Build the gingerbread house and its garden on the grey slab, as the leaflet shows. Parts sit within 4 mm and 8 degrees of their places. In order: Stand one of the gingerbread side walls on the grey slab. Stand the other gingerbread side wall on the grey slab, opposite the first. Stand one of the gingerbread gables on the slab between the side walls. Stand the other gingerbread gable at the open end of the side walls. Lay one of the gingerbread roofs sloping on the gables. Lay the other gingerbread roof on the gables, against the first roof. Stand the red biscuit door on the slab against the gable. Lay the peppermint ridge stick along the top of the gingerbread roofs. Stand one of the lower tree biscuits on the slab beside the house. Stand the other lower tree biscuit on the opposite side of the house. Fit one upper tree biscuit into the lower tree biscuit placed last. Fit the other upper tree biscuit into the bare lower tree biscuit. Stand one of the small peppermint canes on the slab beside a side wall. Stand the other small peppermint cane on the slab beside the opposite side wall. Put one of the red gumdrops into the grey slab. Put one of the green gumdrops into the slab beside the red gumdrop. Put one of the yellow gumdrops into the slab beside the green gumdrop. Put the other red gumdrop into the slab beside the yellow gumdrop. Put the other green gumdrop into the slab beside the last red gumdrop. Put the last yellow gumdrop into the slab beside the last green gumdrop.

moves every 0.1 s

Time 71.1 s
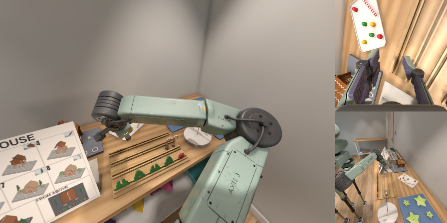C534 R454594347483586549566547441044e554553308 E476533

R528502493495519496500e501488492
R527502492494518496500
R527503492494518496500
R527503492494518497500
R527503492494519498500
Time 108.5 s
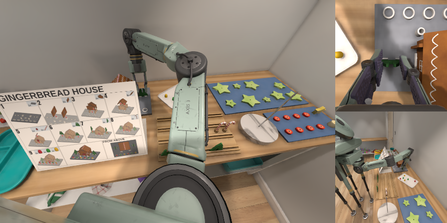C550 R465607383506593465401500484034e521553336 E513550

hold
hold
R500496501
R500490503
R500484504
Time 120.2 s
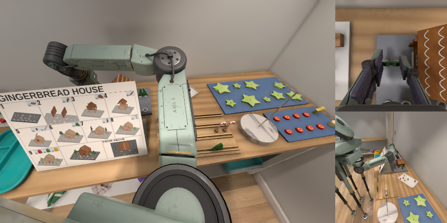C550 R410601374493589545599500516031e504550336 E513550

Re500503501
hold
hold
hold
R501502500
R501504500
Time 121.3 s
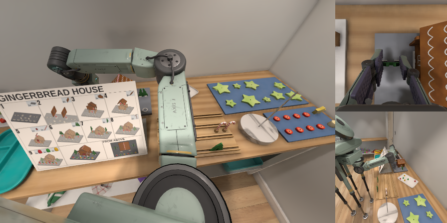C550 R410605374493589544599500515031e504552337 E513550

R500505499
hold
hold
hold
R500500500500500500509
hold
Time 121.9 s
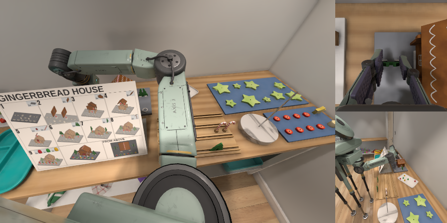C550 R410606374493589544599500515032e504553337 E513550

hold
hold
R500496499
R501490496
R502482492500501501500
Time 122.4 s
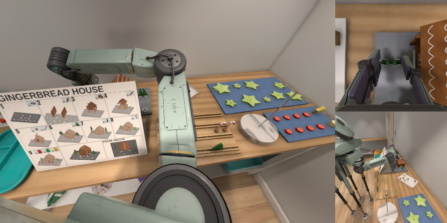C550 R410605373493589544599500515040e504551336 E513550

R502475488499503502500
R505469487497507503500
R509466487496512505500e506489496
R514467488495516507500e508500500
R518468488494518507500e511501500
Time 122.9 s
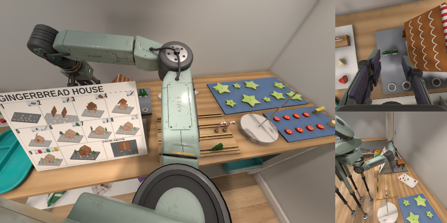C550 R413590367493591542600507502040e508547335 E513550

R523471490494518506500
R526475491495517506500
R529477492495518506500
R532480493494518506500
R533483494494518505506
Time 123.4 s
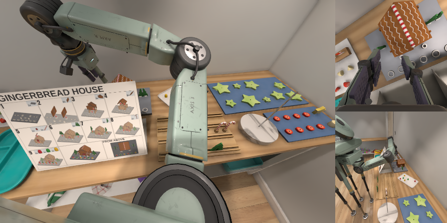C550 R428575362494594533592519465040e519543332 E513550

R535485494494518505500
R536488494495518505500
R537490494495518504500
R536493494494518504500
R536494494494518504500e527503491
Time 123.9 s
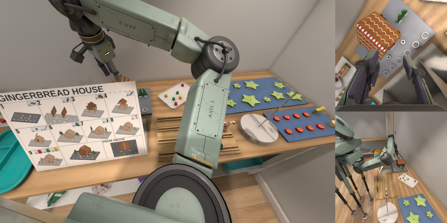C550 R448568358495596526573522435046e534541328 E513550

R538496494495518503500e528504490
R538497493495519503500
R537498492495519503500
R538500492494519503500
R538501491494518502500
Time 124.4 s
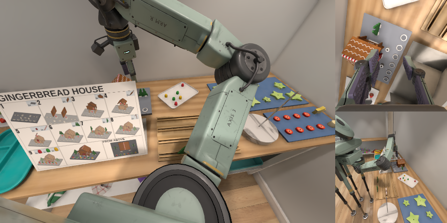C550 R468567354496598519544519412046e551543321 E513550

R537502490495518502500
R537502489495519502500
R537502489495519502500
R537503488495519501500e527491469
R536504486495518501500e526488465
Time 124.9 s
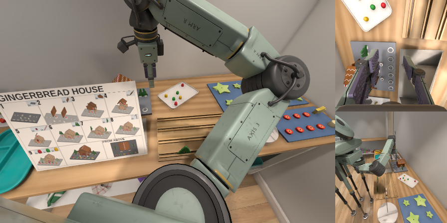C550 R488568349497599511511511401046e566543308 E513550

R536504485495519501500
R536505484495519500500
R534505484495518500500
R533505483495518500500
R533506481495519500500
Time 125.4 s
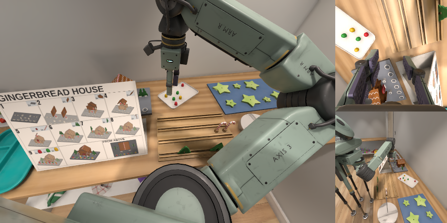C550 R505570341498600504480504402046e578543292 E513550

R533506480495519499500
R532507479495519499500
R531508479495519499500
R530509478495519498500
R529509478495518498500
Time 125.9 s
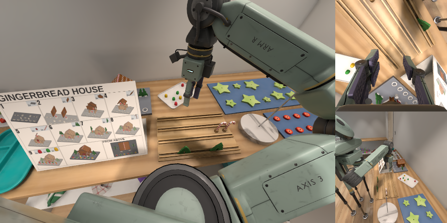C550 R524575329499600495444496417046e587545274 E513550

R528509477496518498500
R527509476496519498500e506498462
R527510475495519497500e500487455
R525511476495518497500e497486457
R524513476496518497500
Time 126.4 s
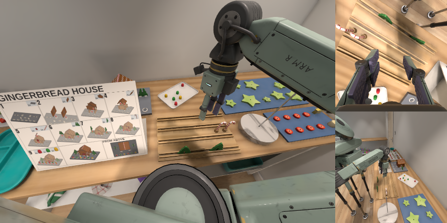C550 R539580316500599487419493442046e589542253 E513550

R524514476496518496500
R523516476496519496500
R521518477496518496500
R519521480496518496500
R516525482496518495500
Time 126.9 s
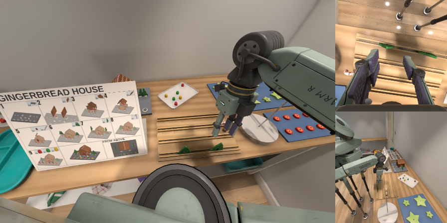C550 R551590304501598480404496474046e588544235 E513550

R511524487497514496500
R505519493498509497500
R502511498499504499500
R501504499499502499500
R500501500
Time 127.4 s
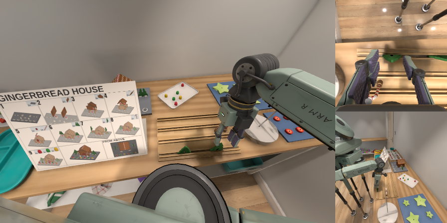C550 R554598300502597476401499489046e588545232 E513550

hold
hold
R500505499
R499510498
R498514499
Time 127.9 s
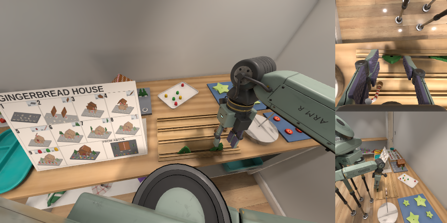C550 R554600300502597476401500489046e588545232 E513550

R498517499
R499515499
R500512500
R500509500
R500507500
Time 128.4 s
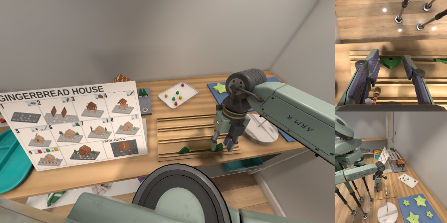C550 R553608299502597476401500489046e590548232 E513550

R500504500
hold
hold
R500500500500500500483
hold
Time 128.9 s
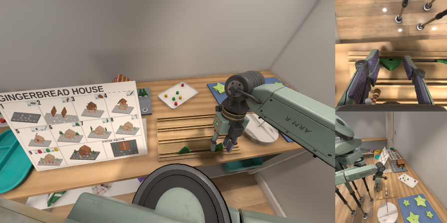C550 R553609299502597476401500489045e590549232 E513550

hold
hold
hold
hold
R500499500
R500493500
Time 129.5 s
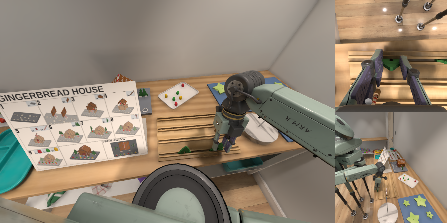C550 R553608299502597476401500489032e590549232 E513550

R499486501
R494482505500501500500
R488481511500503500500
R478480519500507500500e500488528
R469480526500511500500e502491540
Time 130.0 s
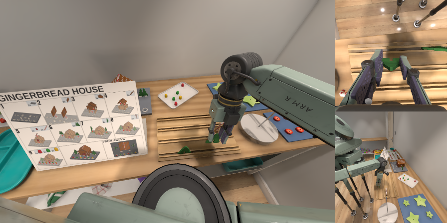C550 R548599304501597476400500495032e589543239 E513550

R464481530500513500500e502495548
R461481532500514500500e498494551
R461482531500513501500e493490547
R460483531500513501500e491494548
R459485530500513500500e489495547
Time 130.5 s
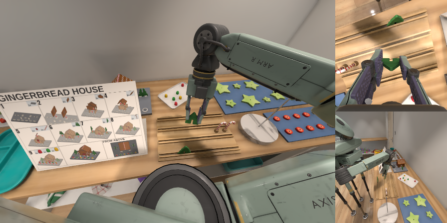C550 R525588322495597476402500522032e586539265 E513550

R458486530500513500500e488500548
R459486529501514500500e487505548
R458486528501514501500e483503545
R457487528501513501500e479501543
R456488527500513500500e476500541
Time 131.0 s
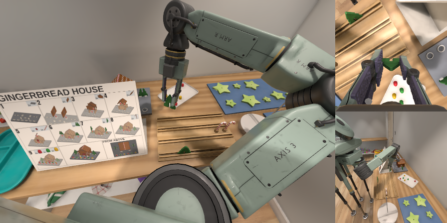C550 R504581336490597478410500543032e577539291 E513550

R455488526500513500500e474502541
R454488525501514501500e472502538
R454490524501514501500e471504536
R454491524501513500500e468503534
R453491523501513500500e465499530
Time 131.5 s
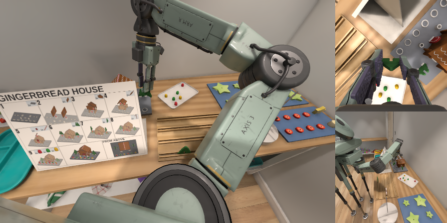C550 R476575351484597481424500565032e560540312 E513550

R453492522501513500500e464502529
R451493521501514501500e462501526
R450495521501514501500e461498522
R451496519501513500500e459503522
R450497518501513500500e458504520
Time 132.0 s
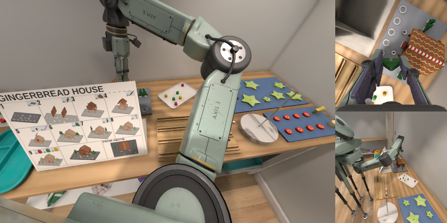C550 R450571361480597486443500582032e538540326 E513550

R450500518501514500500e457500515
R449502518501514501500e456496511
R450505516501514501500e457498509
R450509515501514501500
R452516515501513500500
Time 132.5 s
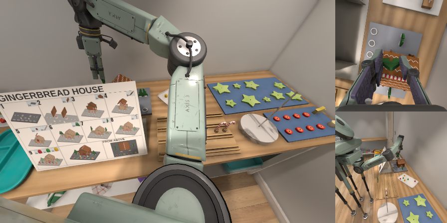C550 R425573369477597491463500593032e514540332 E513550

R456523513501513500500
R466530510501512500500
R478533508501511501500
R489527505501507501500
R496519502501504501500
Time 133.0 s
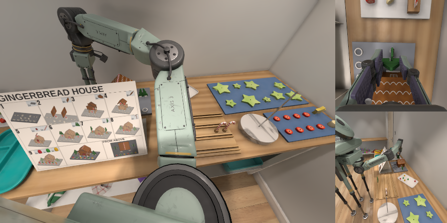C550 R408588373476597496483500598032e502545334 E513550

R500509501
hold
hold
hold
R501502501500500499500
R502505502
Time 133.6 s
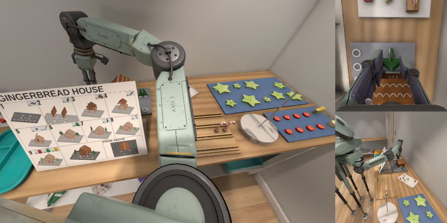C550 R409590373476597497484499599032e502546334 E513550

R501508501
R501509501
R501510500
R500511500
R500511500
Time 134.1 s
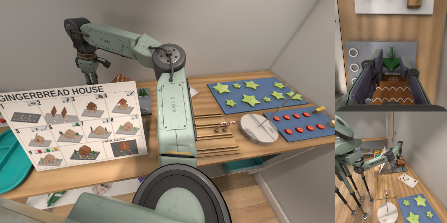C550 R409595374476597497484500599032e503548335 E513550

R500510500
R500510500
R500511500
R500511500
R501510500
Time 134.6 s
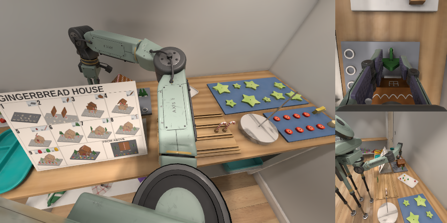C550 R409601374477597497484500599032e504550336 E513550

R501510501
R500510501
R500509500
R500507499
R500506500
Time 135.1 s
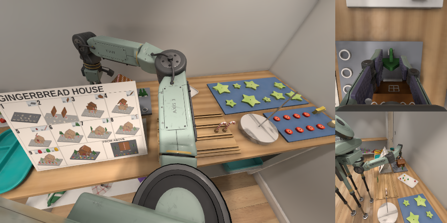C550 R409606374477597497484500599032e505552337 E513550

R500505500
R500503500
hold
hold
R500500500500500500508
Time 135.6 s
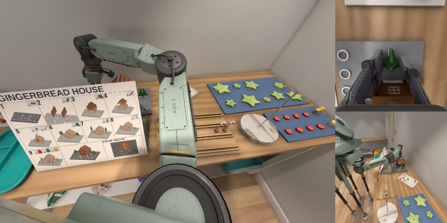C550 R409607374477597497484500599032e505553337 E513550

hold
hold
hold
R500496500
R502490501
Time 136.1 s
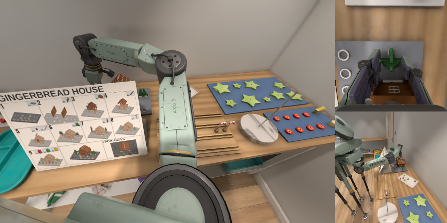C550 R409606374477597497484500599040e505553337 E513550

R504483501
R506477501
R509471500500498500500
R512464499500494501500
R520462496499489501500
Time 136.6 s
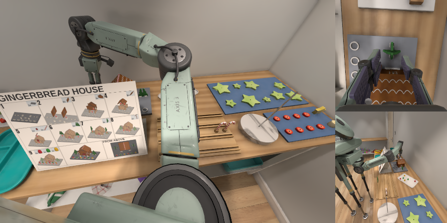C550 R414591374476597495478499597040e507547335 E513550

R530462492499486502500
R538469488499485502506
R544476486499484502500
R547482483498483502500
R548488480498484502500e541506493
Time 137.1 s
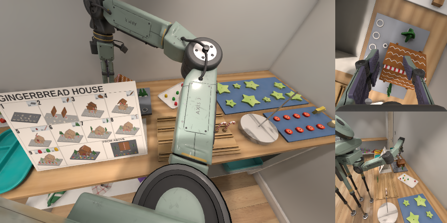C550 R436577366474596487451499587046e525543331 E513550

R549493478498484502500
R549496477498484501500
R548499475497483501500
R547502473497483501500
R546504472497484501500
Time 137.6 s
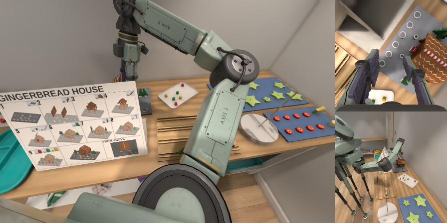C550 R462575353477595477428499569046e547548325 E513550

R546505470497484501500
R545507468497483501500e535511480
R542509468497484501500e533505476
R541510466497484501500e533500471
R540510464497483501500e531499469
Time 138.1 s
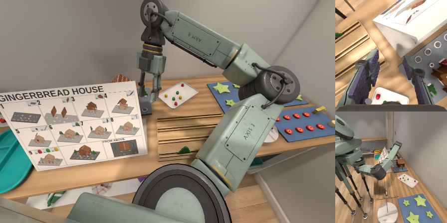C550 R485579336483593467411499545046e566552312 E513550

R539511463497483500500e528496467
R537513462497484500500e527499466
R536514461497484500500e525498464
R535515460497483500500e523500464
R534516459496483500500e521498462
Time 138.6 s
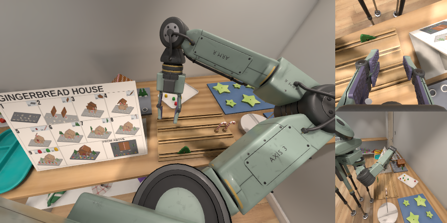C550 R504586316493591460401500516046e581551294 E513550

R532517459496484500500e518497461
R530518461497484500500e515493459
R527518464497485500500e512497463
R520517471498489499500e508494469
R513514482498493499500e504494479
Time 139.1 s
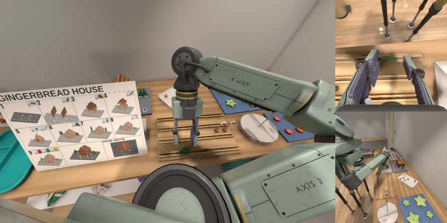C550 R518595298504590456400500492046e588549273 E513550

R507509491e502497489
Re501501497
R500501500
hold
hold
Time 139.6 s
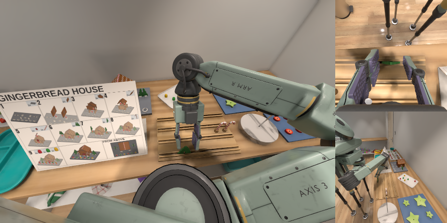C550 R519597297505589455400501490046e589548271 E513550

R500504500500499501500
R500509500
R500515500
R500519500
R500518499
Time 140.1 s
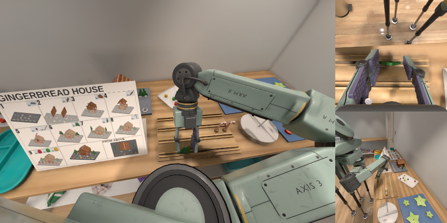C550 R519604296505589455401500489046e590551272 E513550

R500514500
R500511500
R500508500
hold
hold
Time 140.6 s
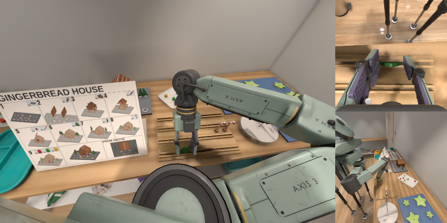C550 R519608296505589455401500489046e591554272 E513550

R500500500501500500484
R500500500
R500500500500500500500
hold
hold
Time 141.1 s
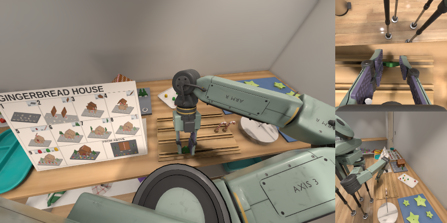C550 R519608296505589455401500489032e591554272 E513550

hold
R500499500
R500493500
R500486501
R497478505500504500500
R493473511500508500500
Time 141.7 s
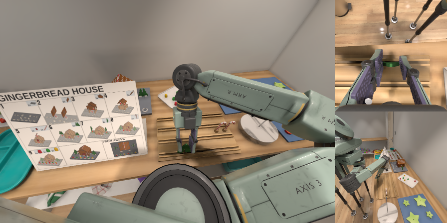C550 R519604297504589455401500490031e590551272 E513550

R486473521500513500500
R481478529499517500500
R478483534499519500500
R477486537500519500500
R476489537501519500500e490502527
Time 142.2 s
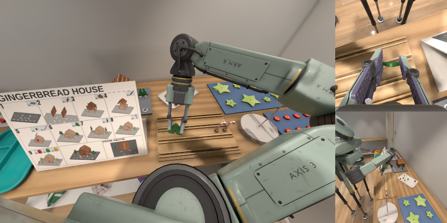C550 R510592311492589455402500518031e582540281 E513550

R476491537501519501500e491507528
R476493538500519501500e490508528
R475494539500520500500e489507528
R475495539500520500500e488506526
R476496539501519500500e488509525
